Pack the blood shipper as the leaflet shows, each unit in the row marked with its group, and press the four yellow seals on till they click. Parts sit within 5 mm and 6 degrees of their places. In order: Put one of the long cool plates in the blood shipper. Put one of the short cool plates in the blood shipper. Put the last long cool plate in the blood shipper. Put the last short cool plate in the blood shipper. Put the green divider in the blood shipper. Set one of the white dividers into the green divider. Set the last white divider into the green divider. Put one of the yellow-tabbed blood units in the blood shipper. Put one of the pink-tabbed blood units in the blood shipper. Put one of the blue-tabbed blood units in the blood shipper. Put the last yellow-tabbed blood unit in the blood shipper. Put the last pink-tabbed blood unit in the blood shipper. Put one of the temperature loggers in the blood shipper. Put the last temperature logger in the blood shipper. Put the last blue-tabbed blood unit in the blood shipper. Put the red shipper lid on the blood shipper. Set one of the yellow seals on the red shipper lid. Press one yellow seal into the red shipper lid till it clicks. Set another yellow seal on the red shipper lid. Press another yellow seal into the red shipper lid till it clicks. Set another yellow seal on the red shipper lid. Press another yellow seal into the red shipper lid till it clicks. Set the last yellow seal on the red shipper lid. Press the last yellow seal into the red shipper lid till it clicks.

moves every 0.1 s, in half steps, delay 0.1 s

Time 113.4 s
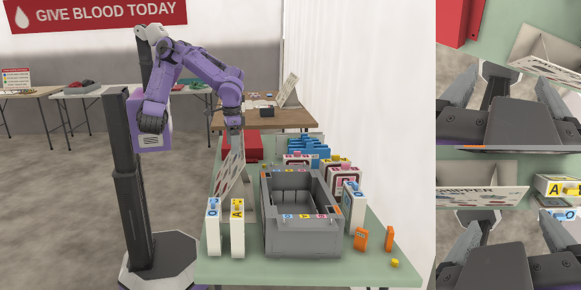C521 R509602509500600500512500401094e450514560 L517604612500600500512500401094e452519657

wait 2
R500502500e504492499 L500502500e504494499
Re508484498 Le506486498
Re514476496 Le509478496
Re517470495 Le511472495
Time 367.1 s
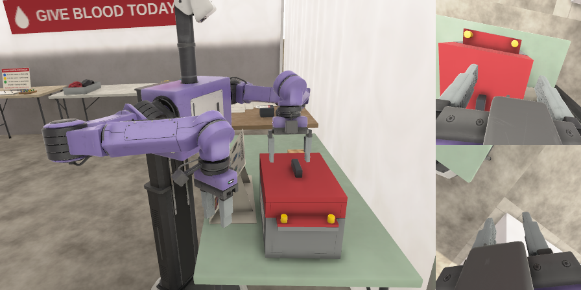C521 R495603399500600500572500430045e412552410 L549592454498598480400500507094e573563542

hold
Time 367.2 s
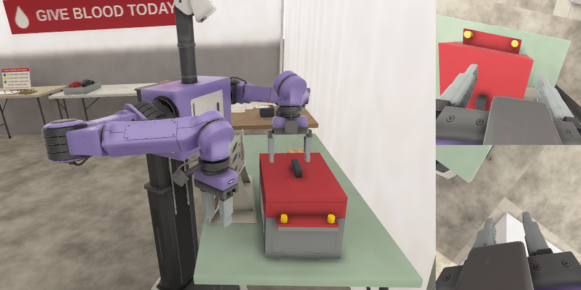C521 R495603399500600500572500430045e412552410 L549592454498598480400500507094e573563542

done
